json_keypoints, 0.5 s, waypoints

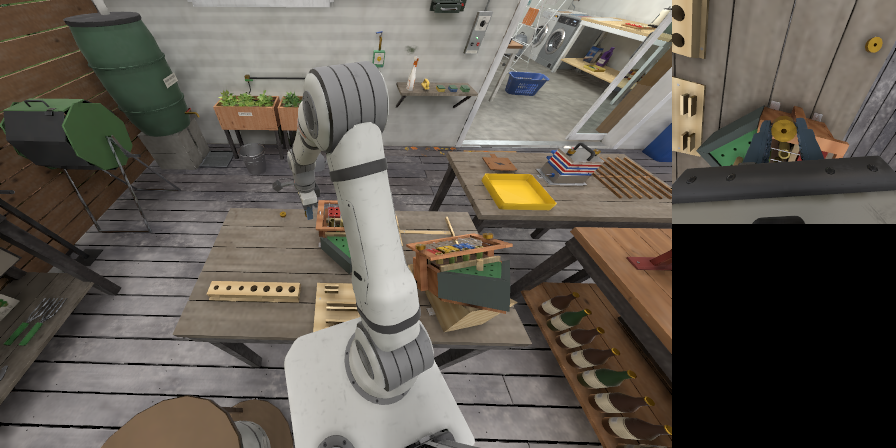R 566 57 189, -1 0 -100, 100 5 0, 29. Base. Head -17 50. Camera -2 127 789, 62 -19 -76, -29 -96 0
{"arm": {"points": [566.1, 56.9, 308.7, 541.0, 56.3, 188.8, 590.1, 58.5, 188.5]}, "base": [0.0, 0.0, 0.000], "head": [-0.299, 0.868]}

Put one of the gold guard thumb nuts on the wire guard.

{"arm": {"points": [594.8, 7.9, 295.9, 575.6, 4.1, 175.8, 615.2, 12.0, 176.0]}}
